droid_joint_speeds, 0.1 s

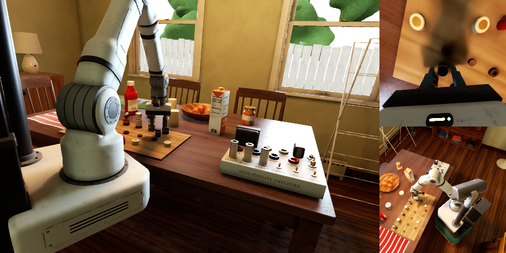R joints -35 33 116 1 30 -19, 443 273 45, -1 0 -100, -81 59 1, 41. Torso joints 436. Base. Camera -117 -536 400, 65 69 -32, 74 -67 6

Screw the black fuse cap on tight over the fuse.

[0.00, 0.04, -0.01, 0.00, -0.03, 0.00, 0.62, 0.000, 0.000, 0.000, 0.00]
